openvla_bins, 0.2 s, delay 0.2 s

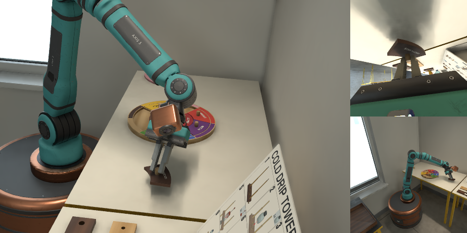R -47 138 1103, -28 93 -22, 93 21 -30, 13. Base. Camera 687, 6 -89 -45

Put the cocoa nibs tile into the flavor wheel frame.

126 118 144 132 101 115 0 128 128 128
